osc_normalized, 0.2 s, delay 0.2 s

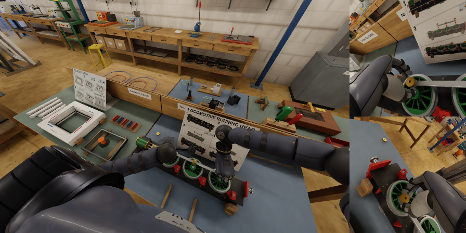R 383 -93 162, 1 0 -100, -86 -50 -1, 17, tips 15 29 124, 25 61 125, 6 61 125, -10 43 56, -22 42 51. L 377 188 162, 0 1 -100, -86 -51 -1, 33, tips 15 -23 125, 24 -70 125, 7 -71 125, -10 -40 66, -21 -39 60. Base. Camera 121 36 771, 60 30 -74, 45 -89 0

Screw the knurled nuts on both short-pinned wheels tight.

[0.000, 0.000, 0.000, 0.000, 0.000, 0.000, 0.96, 0.000, 0.000, 0.000, 0.000, 0.000, 0.000, 0.000, 0.000, 0.000, 0.000, 0.000, 0.000, 0.000, 0.000, 0.000, 0.000, 0.000, 0.000, 0.000, 0.000, 0.000, 0.89, 0.001, 0.022, -0.009, -0.001, -0.029, -0.001, 0.001, -0.035, -0.006, 0.000, 0.000, 0.000, 0.000, 0.000, 0.000, 0.000, 0.000, 0.000]
